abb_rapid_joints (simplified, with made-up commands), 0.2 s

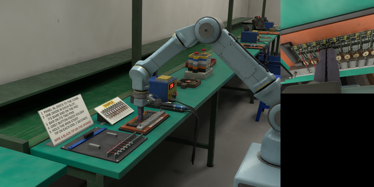R joints 3 43 8 89 -22 56 -8, 630 16 30, 1 0 -100, -1 -100 0, 1. Torso joints 378. Base. Camera -7 1282 546, 43 -86 -28, -89 -45 1
MoveAbsJ [3.3,42.6,7.7,89.4,-22.0,56.2,-7.6], v10, fine, tool0;
g_MoveTo 1.0;
Set_torso [378.2];
Set_base [0.0,0.0,0.0];

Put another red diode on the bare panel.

MoveAbsJ [3.1,42.7,7.6,89.5,-22.1,55.9,-7.4], v20, fine, tool0;
g_MoveTo 0.0;
Set_base [0.0,-0.2,0.0];
